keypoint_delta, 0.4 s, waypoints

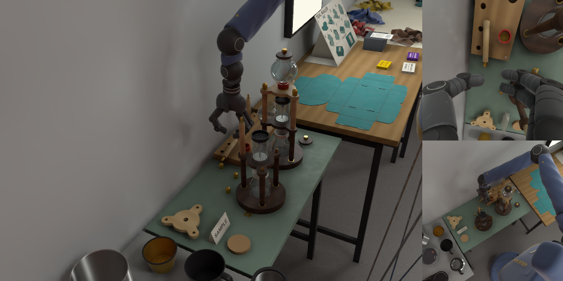R 16 825 1252, -6 100 3, 91 7 -40, 29, tips 0 -27 159, 15 25 160, -15 25 160. Base. Camera 946, -4 56 83, 100 7 0

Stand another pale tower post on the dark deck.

R487592533503501498495501501t500500500i500501500m500501500 B500500500
